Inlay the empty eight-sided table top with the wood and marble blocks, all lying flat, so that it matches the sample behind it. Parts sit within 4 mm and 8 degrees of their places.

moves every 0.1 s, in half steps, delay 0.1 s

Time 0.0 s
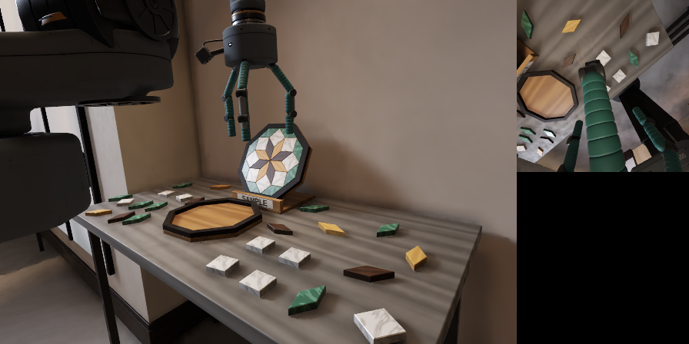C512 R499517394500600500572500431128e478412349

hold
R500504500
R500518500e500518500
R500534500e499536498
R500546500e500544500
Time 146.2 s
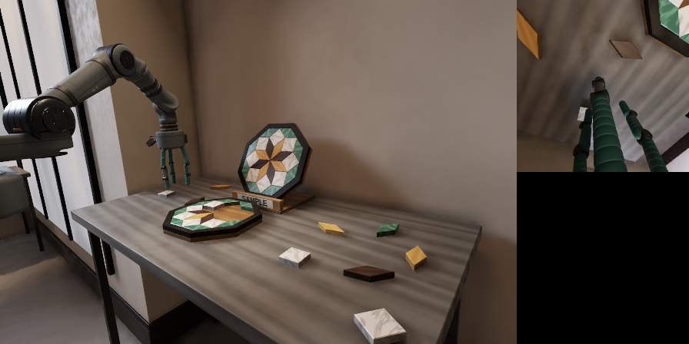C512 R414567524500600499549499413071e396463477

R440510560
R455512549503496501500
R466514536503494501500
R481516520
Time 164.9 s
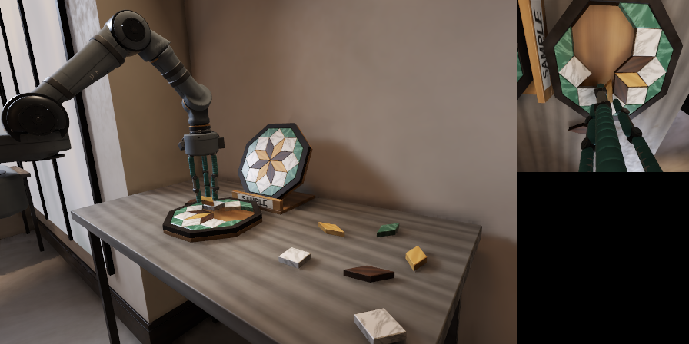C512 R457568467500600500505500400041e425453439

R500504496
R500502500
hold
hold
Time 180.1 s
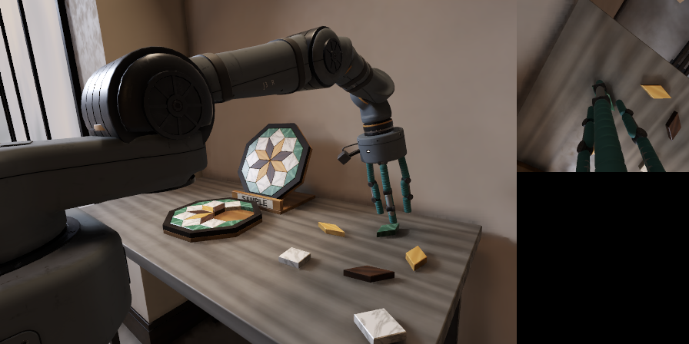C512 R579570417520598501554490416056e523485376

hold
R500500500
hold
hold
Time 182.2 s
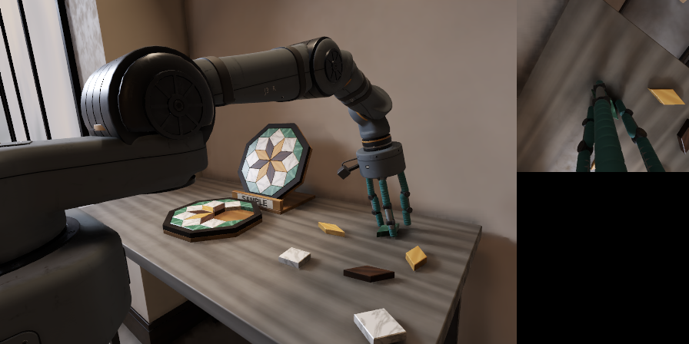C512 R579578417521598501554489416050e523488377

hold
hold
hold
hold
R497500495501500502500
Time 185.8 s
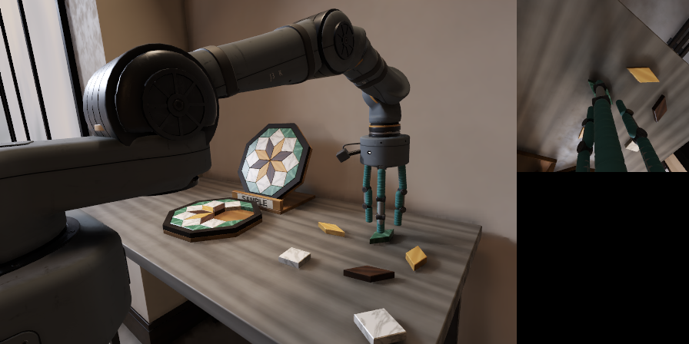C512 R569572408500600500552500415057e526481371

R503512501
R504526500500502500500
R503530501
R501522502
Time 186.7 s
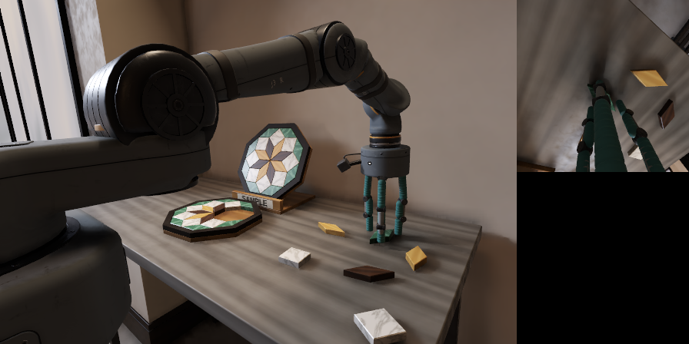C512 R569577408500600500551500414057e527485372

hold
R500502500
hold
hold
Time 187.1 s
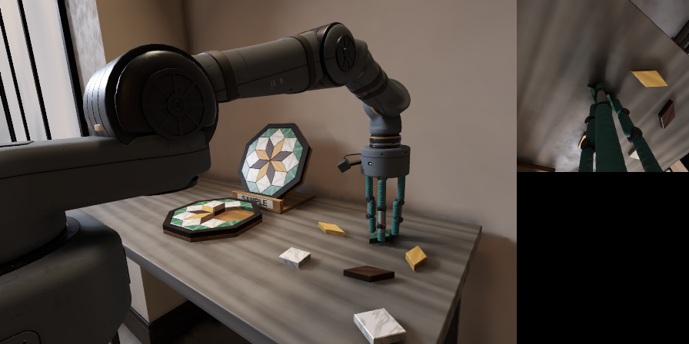C512 R569578408500600500551500414042e527485372

hold
R500500500500500500497
R500500500500500500497
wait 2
R495484503500498500500
R487470506500496500500
R466462517500490500500
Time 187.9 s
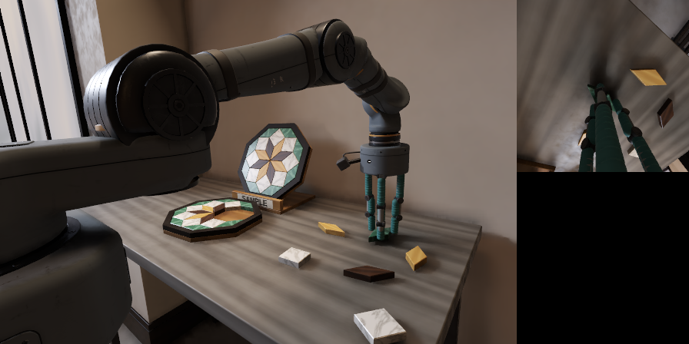C512 R568574409500600500553500415042e526482372

R445464529500482500500
R426472540500478500500
R414480544498478501500
R411484545498478501500
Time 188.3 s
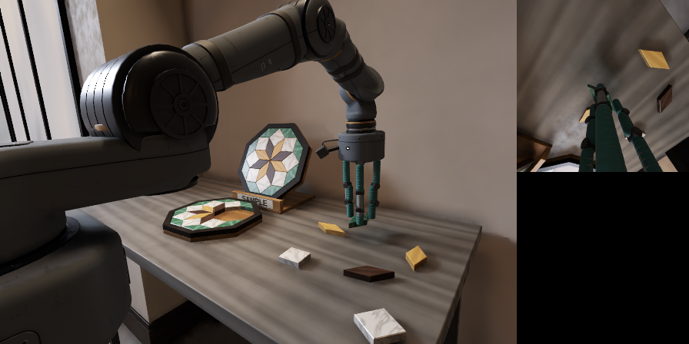C512 R553568416500600500565500424041e517472375

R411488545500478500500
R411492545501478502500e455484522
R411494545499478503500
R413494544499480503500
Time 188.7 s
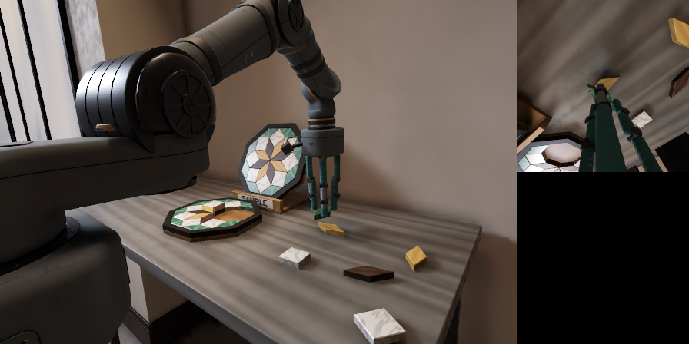C512 R534566426500600500577500436041e506467381

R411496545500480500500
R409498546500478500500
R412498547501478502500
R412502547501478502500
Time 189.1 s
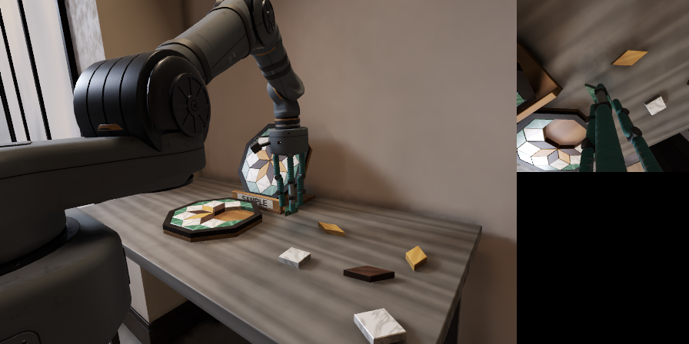C512 R514565436500600500586500449039e495466387

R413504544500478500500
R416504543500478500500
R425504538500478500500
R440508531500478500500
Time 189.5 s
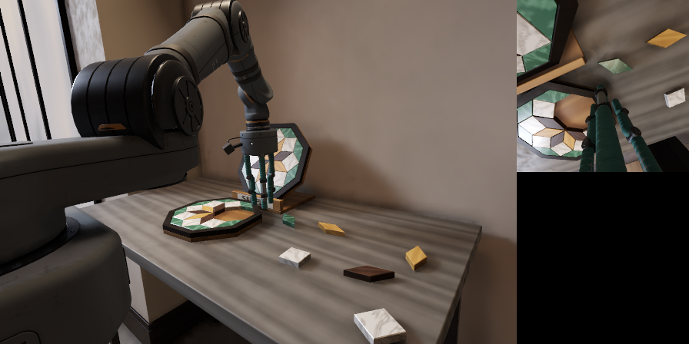C512 R496566446500600500593500464039e484467394

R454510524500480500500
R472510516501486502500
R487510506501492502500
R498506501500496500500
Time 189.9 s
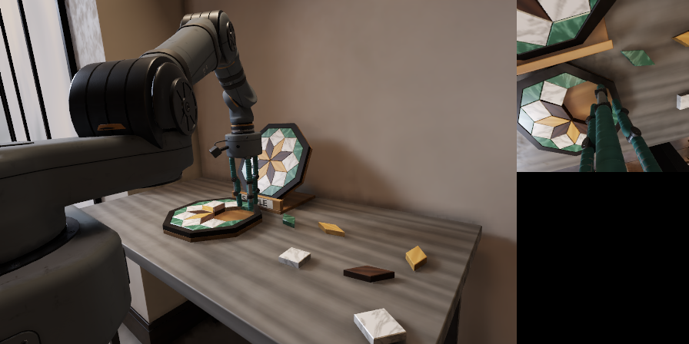C512 R490569449500600500597500475039e479469397

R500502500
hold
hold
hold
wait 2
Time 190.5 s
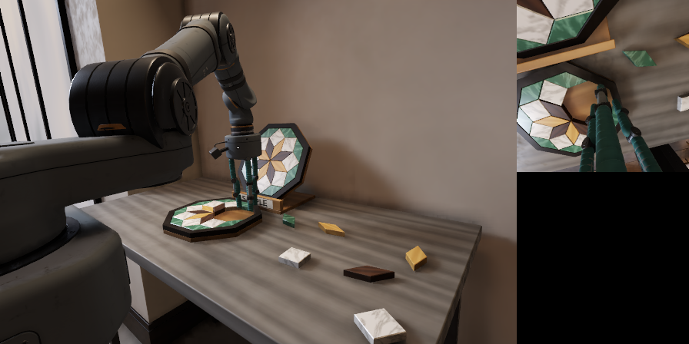C512 R489569449500600500597500475039e479470397

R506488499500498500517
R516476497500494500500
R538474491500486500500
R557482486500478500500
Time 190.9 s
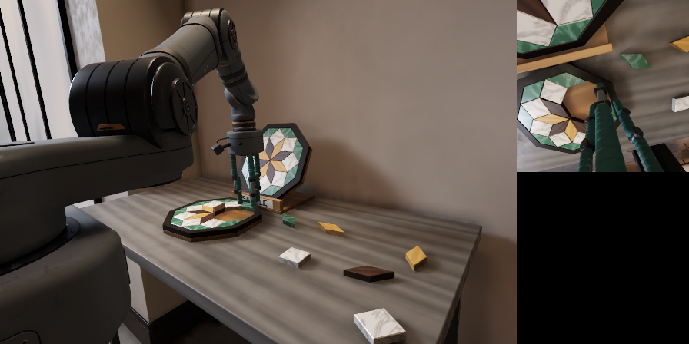C512 R493565448500600500598500481053e481468396

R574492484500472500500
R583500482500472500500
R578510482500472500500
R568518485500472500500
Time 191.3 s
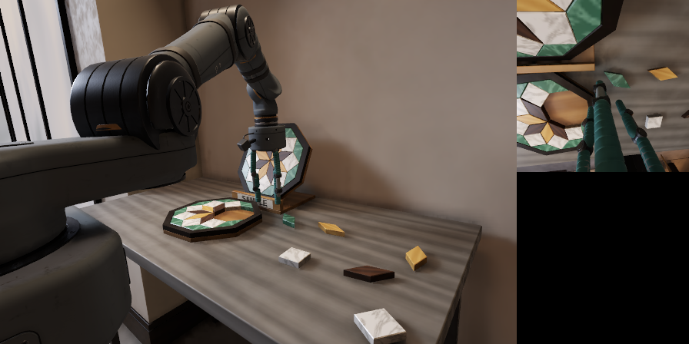C512 R510565445500600500600500502056e491470393

R548526490500472500500
R530530494500474500500
R513524498500482500500
R504516500501490497500
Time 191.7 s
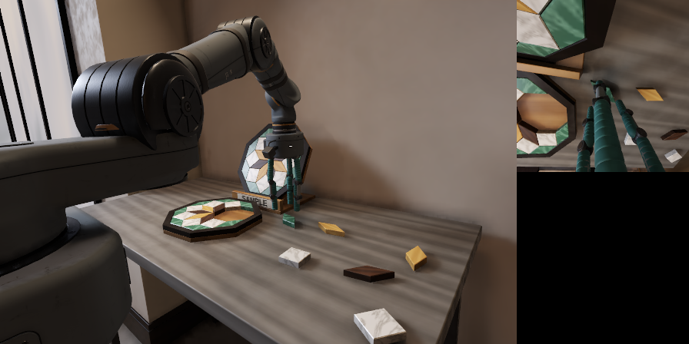C512 R518570443499600500598501520056e496475393

R500508500501494497500
R500502500500498500500
R500500500
hold
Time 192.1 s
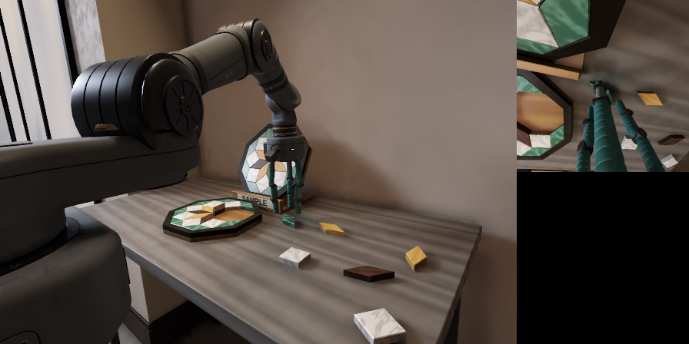C512 R518571443499600500597501523056e496475393

hold
hold
R501512497
R502526495
R502530495
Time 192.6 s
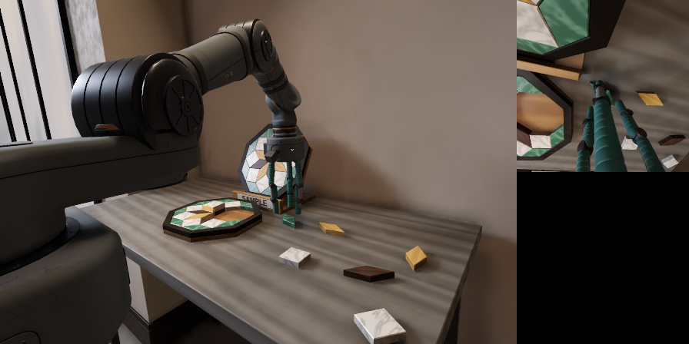C512 R518573443499600500597501523056e497476393

R502522499
R500512500
hold
hold
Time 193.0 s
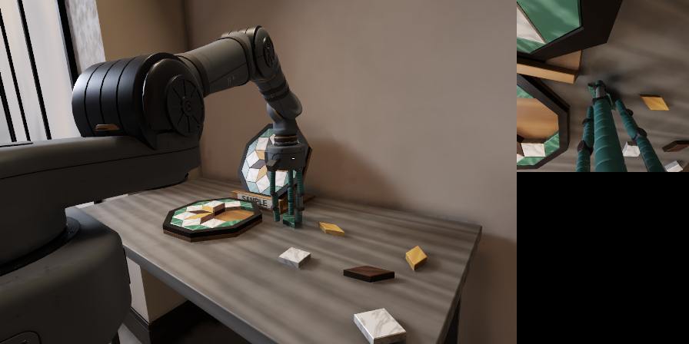C512 R518577442500600500597500523056e497478394

hold
R500500500499500498483
R500502500
hold
hold
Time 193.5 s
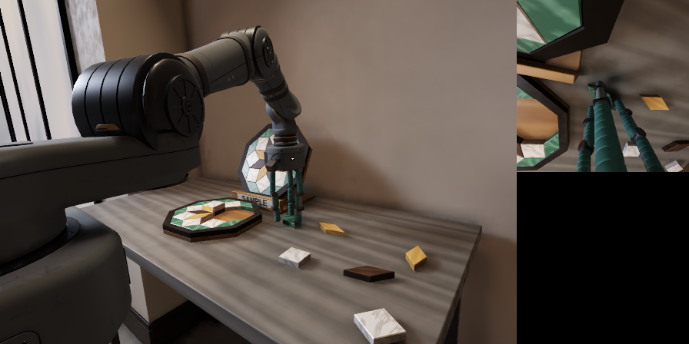C512 R518578442500600500597500523046e497478394

hold
hold
hold
R498486501501502502500
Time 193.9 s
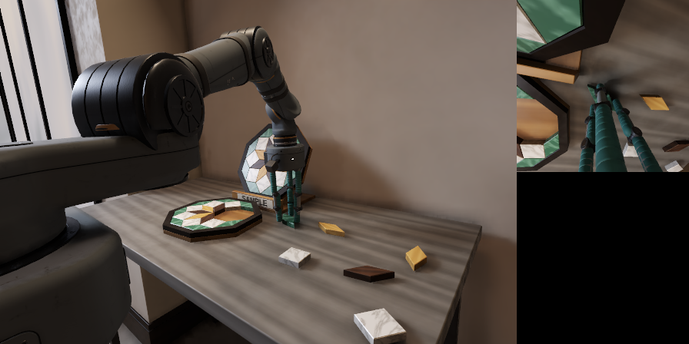C512 R518578442500600500597500523042e497478394

R494468501501506502500
R478456504500514500500
R456454510500522500500
R433462517500528500500
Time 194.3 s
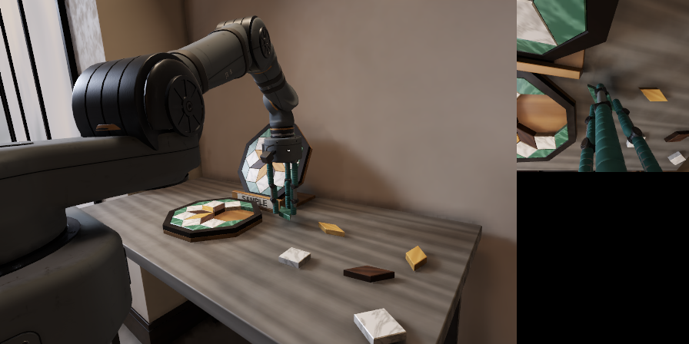C512 R513569443500600500599500513041e493472393

R420476519500528500500
R417490520500528500500
R425498519500528500500e459498511
R439506516501526502500
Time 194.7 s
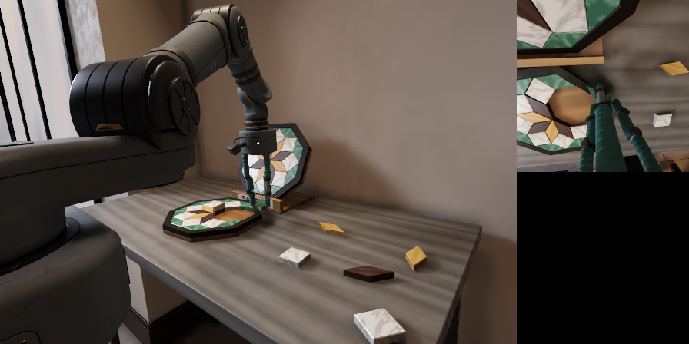C512 R496566448500600500600500491041e483468395

R458512509501526502500
R476514505501520502500
R487512502500512500500
hold
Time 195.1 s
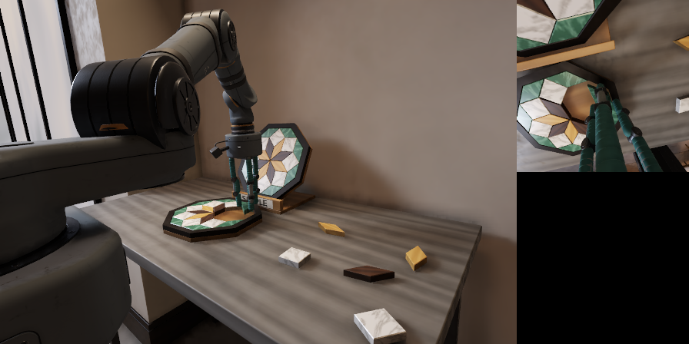C512 R490569449500600501597500476042e480469396

R500502500
hold
hold
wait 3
R503504501
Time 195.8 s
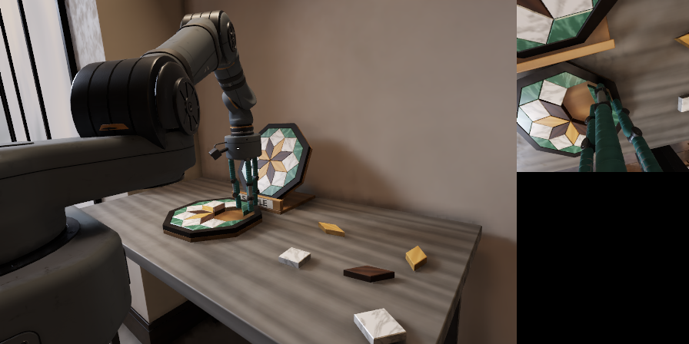C512 R489569449500600501597500476041e480469396

R504508500
R503510501
R501510502
R500510500
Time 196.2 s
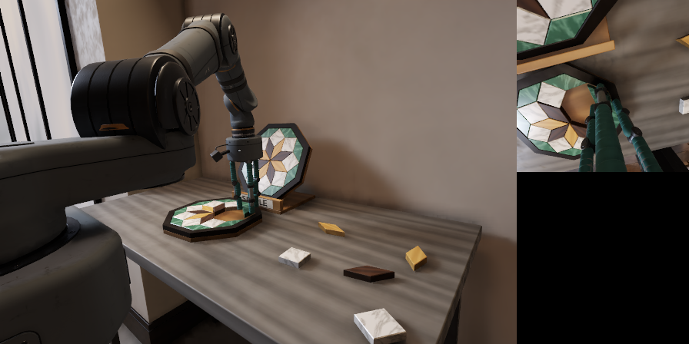C512 R490571449500600501597500476041e480471397

R499510498
R501508497
R502506499
hold
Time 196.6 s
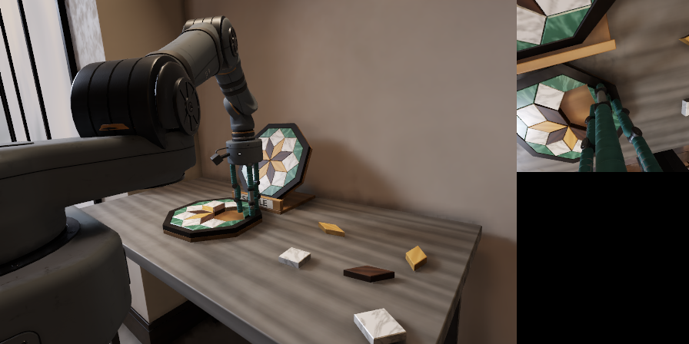C512 R490573449500600501597500476041e480471397

hold
hold
R500500500500500500509
hold
hold
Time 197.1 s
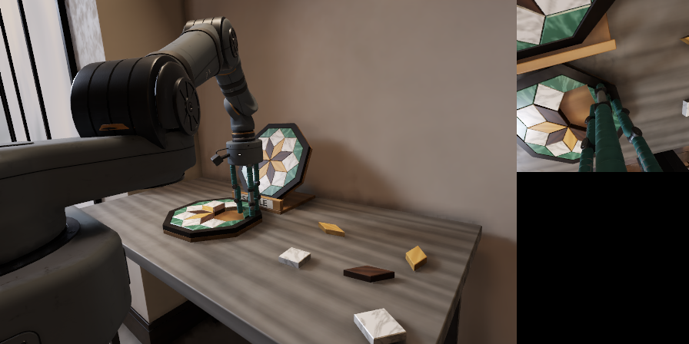C512 R490573449500600501597500476046e480472397

hold
hold
hold
R503488492500500500521
R508476480500502500500
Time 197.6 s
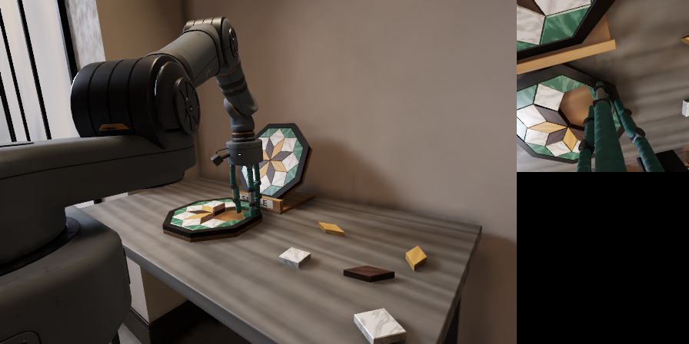C512 R490573449500600501597500476051e480471397

R517474461500508500500
R525478441498514501500
R533484426499516503500
R536488418499516503500
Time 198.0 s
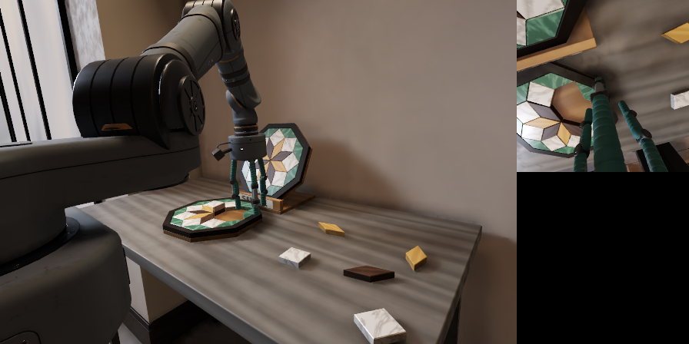C512 R494568439500600501595500469072e485462387

R536492414498516501500
R535496412498516501500
R536500414498516501500
R536500414498516501500
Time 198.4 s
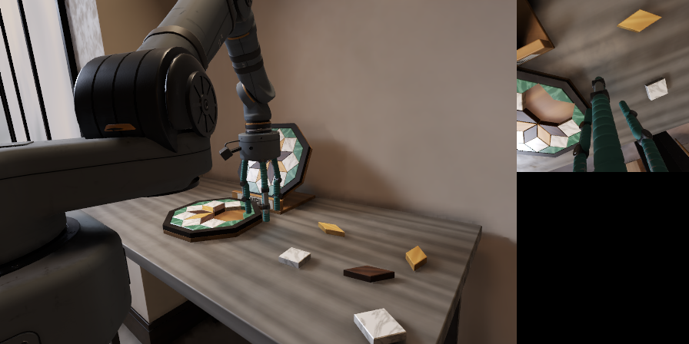C512 R502566420500600501590501457072e491453374

R536502414498516501500
R536504414498516501500
R534508419498516501500
R531510427498516501500
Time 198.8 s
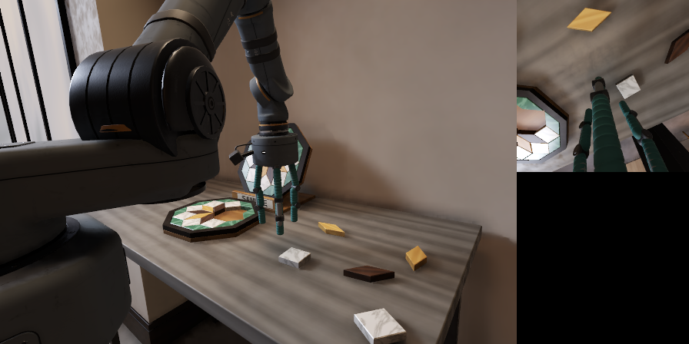C512 R510567401500600501584501446072e497449363

R524514444498516501500
R518516460497514499500
R511516477497510499500
R504514489500506500500
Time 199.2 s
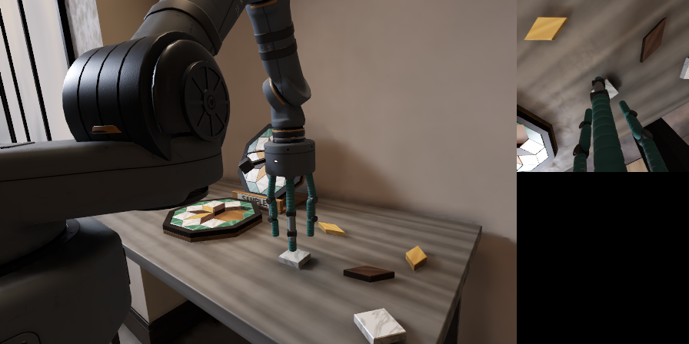C512 R515570390500600500578500437072e500449359

R500508496500504500500
R500502500
hold
hold
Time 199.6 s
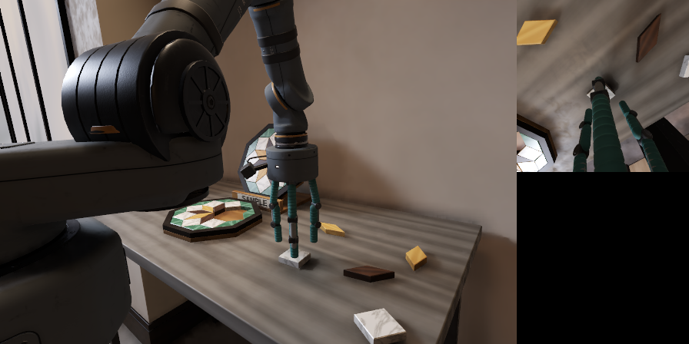C512 R516571389500600500576500435072e501449359

hold
R500512500
R502526499
R502528499
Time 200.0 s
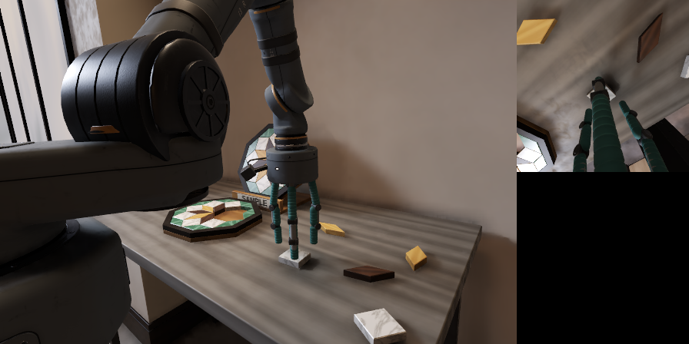C512 R516574389500600500576500436072e501451360

R501522502
R500512500
hold
hold
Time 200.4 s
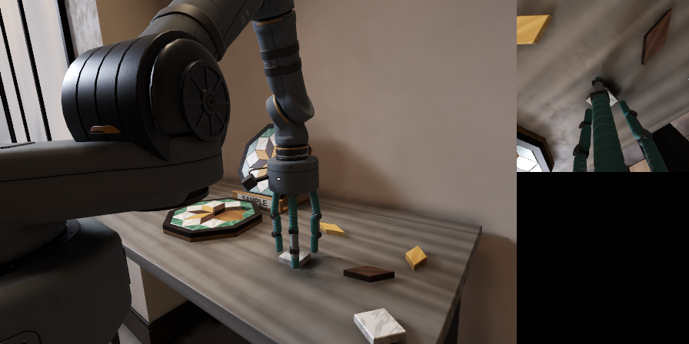C512 R516577389500600500576500435072e502453362

hold
R500500500500500500483
R500502500
hold
hold
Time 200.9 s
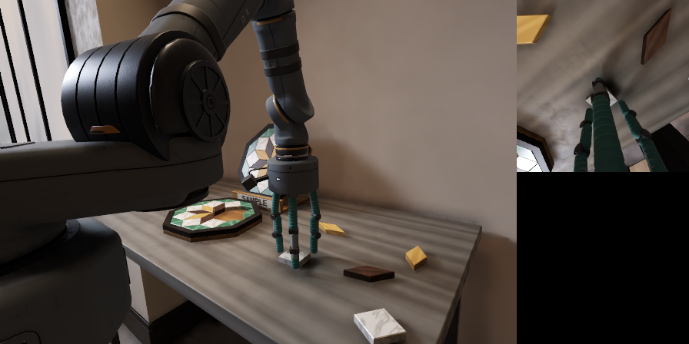C512 R516578389500600500576500435061e502453362

hold
hold
hold
R498484505
R495470513
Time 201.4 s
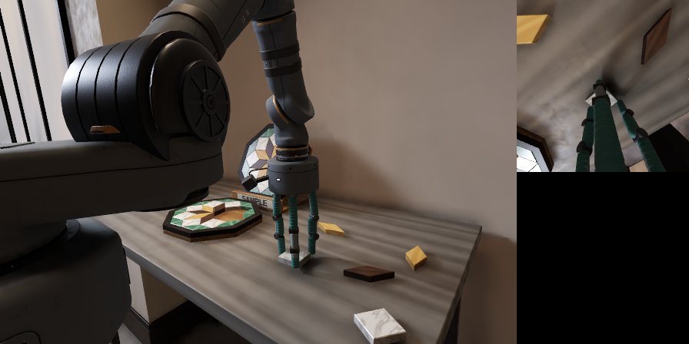C512 R516577389500600500576500435058e502452361

R484464532
R474464552499498498500
R468472571
R462480583500498500500
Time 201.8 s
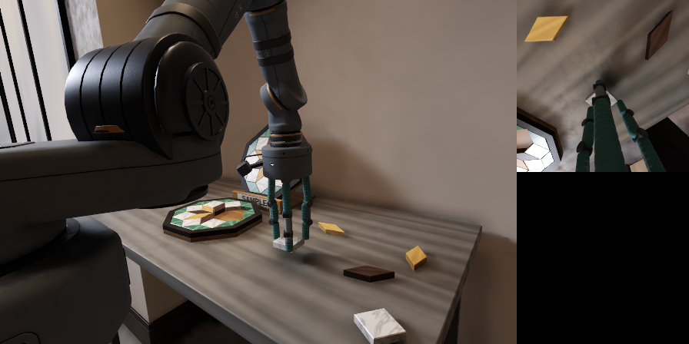C512 R512569398500600500577500436058e496450365

R460486588
R460490588500498500500
R460492588
R460494588502498499500
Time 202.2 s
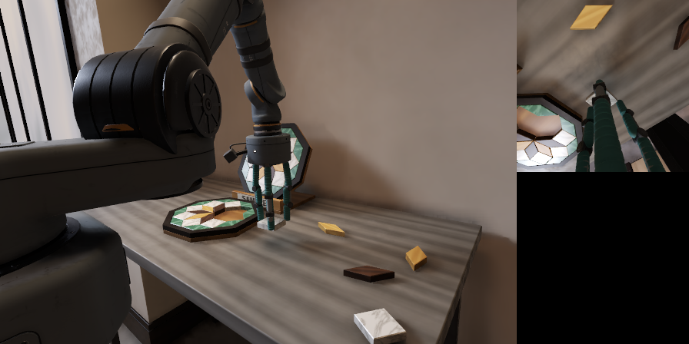C512 R503567417500600499578499437058e489454377

R460496588502498499500
R460498588502498499500
R460500588502498499500
R462500587
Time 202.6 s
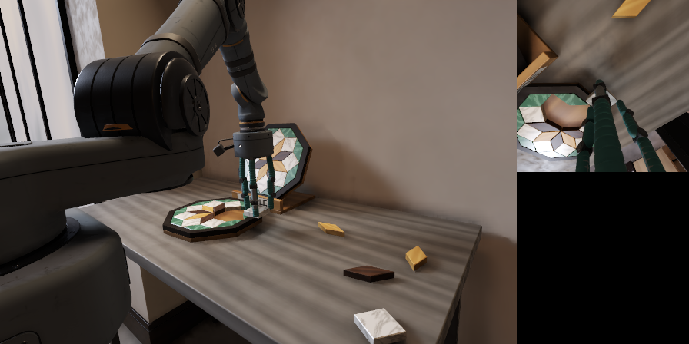C512 R494566436500600499579499438058e482462390

R464502582502498499500
R467506574
R473508560502498499500
R480508545
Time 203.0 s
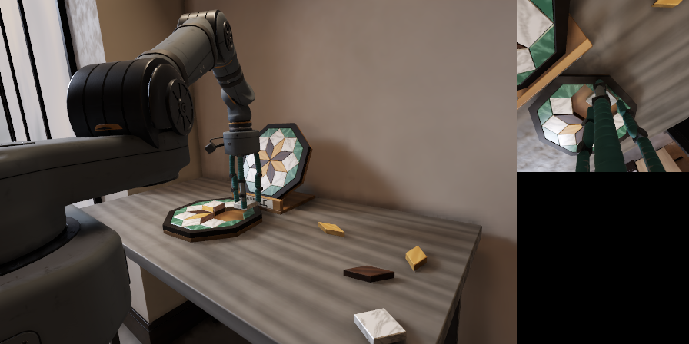C512 R487567453500600498579499439058e476472401

R490510529503498501500
R496510515
hold
R500500500502500499500
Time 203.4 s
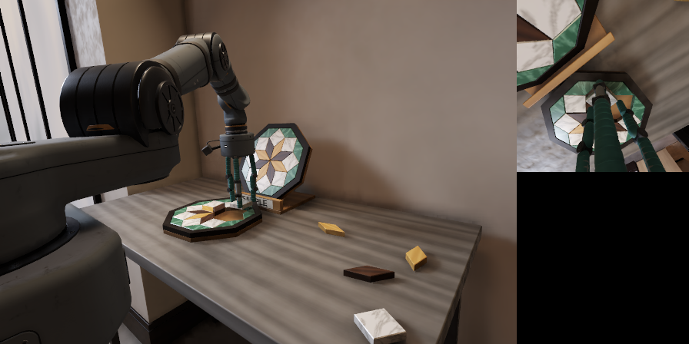C512 R485569459500600499580500440058e474476404

hold
hold
hold
R497504499
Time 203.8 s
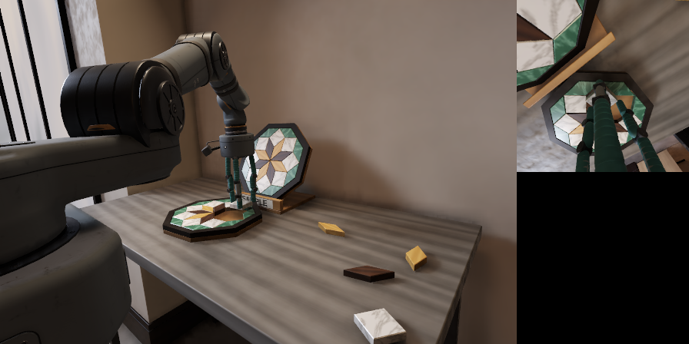C512 R485569458500600500580500440058e474476404

R496508497
R497510499500498500500
R500510500
R501510502
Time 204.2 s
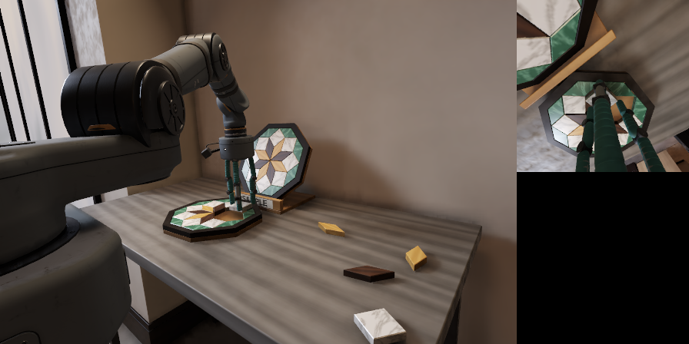C512 R484571458500600500580500441058e474477404

R501508502
R503506501
R503506501
R503504501
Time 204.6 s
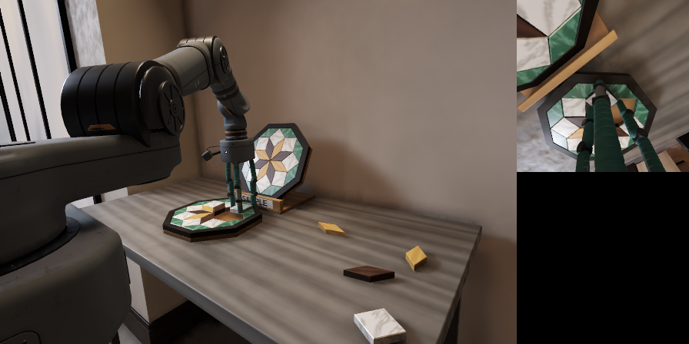C512 R485573459500600500580500441058e475478404

hold
hold
R500500500500500500515
R500500500500500500508
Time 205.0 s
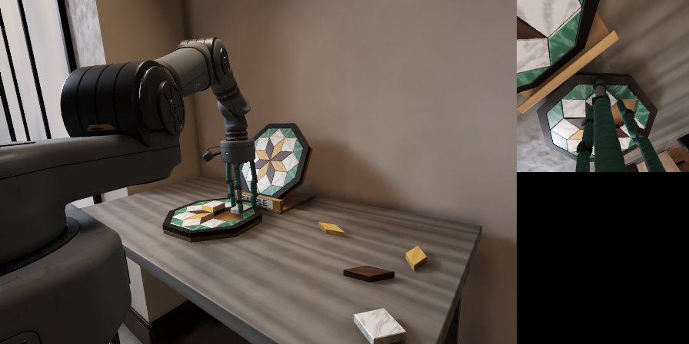C512 R485573459500600500581500441061e475478405

hold
hold
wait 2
R506488488500502500505
R512478474500504500500
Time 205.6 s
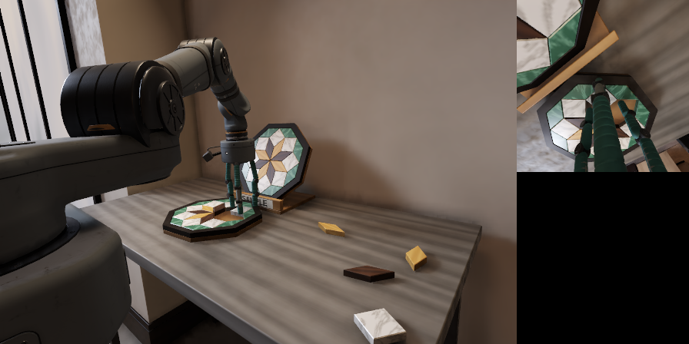C512 R485573458500600500580500441066e475477404

R521476452500508500500e523456460
R529480431500512500500e532450447
R539486415500516500500e536444436
R541490405498516501500
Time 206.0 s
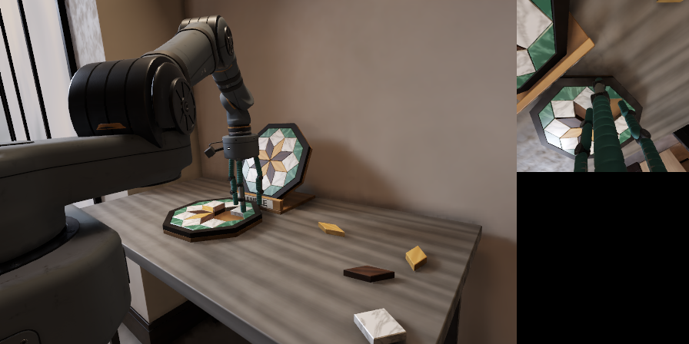C512 R490568447501600500576500435071e481466393

R542492402498514501500
R542494404498516501500
R543496401498516501500
R542496402499516503500
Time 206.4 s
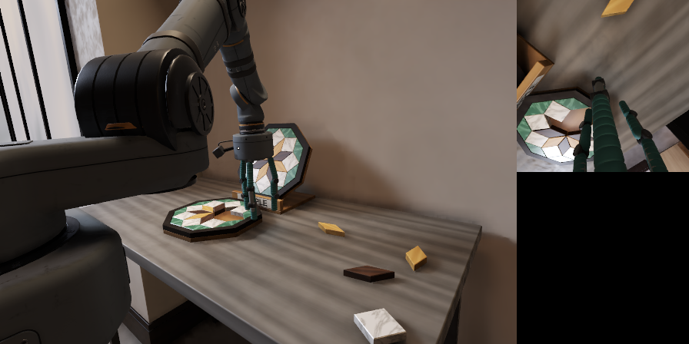C512 R499567425501600501567500426071e488455378

R542498402498516501500
R542498404496516502500
R542498404498514501500
R544500403498514501500
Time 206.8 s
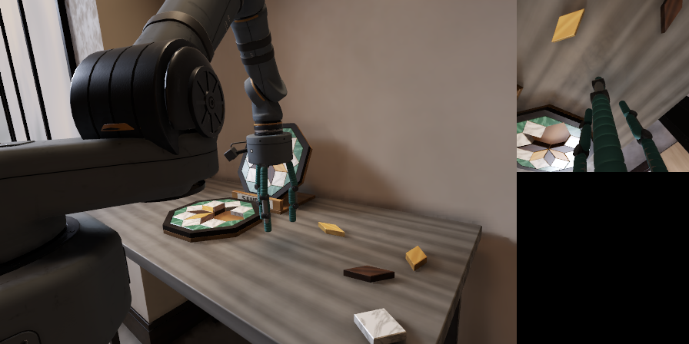C512 R509566404500600501558500419071e495448364

R543500401498516501500
R543500401498516501500
R542502404498516501500
R542502404498516501500
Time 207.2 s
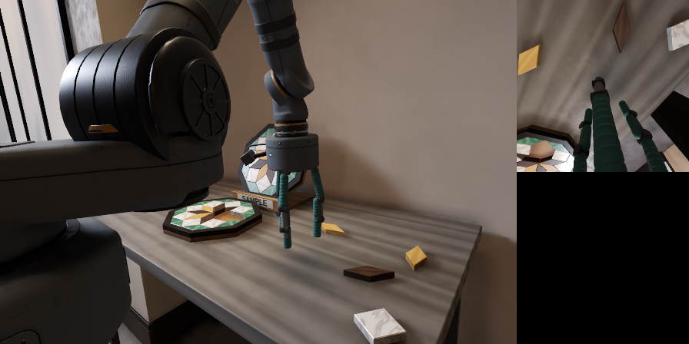C512 R518566382500600501548501412071e502444350

R542502402497516499500
R543504401497516499500
R542504404500514500500
R542506404500514500500
